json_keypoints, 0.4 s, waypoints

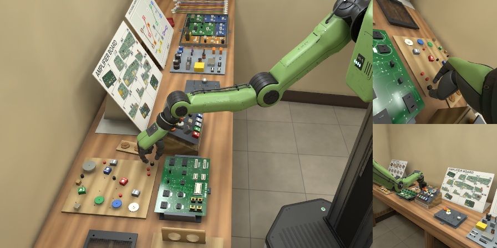R 715 -133 36, 1 -8 -100, 98 17 0, 10, tips 15 29 125, 15 65 126, 7 43 74, -10 40 66. Base. Camera 763 724 894, -15 -75 -64, -98 21 -2
{"arm": {"points": [713.9, -123.0, 156.0, 700.6, -135.7, 36.5, 730.2, -130.5, 36.4], "thumb": [14.6, 29.3, 124.6], "index": [15.0, 65.5, 126.1], "middle": [6.7, 43.4, 73.7], "ring": [-9.8, 40.2, 65.8]}, "base": [0.0, 0.0, 0.000]}

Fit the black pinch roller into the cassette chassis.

{"arm": {"points": [713.6, -119.9, 145.4, 700.4, -133.0, 25.9, 729.9, -127.7, 25.8], "thumb": [14.6, 28.7, 124.6], "index": [15.1, 66.0, 125.5], "middle": [6.6, 43.3, 73.2], "ring": [-9.8, 40.2, 65.4]}, "base": [-0.2, 0.0, 0.000]}
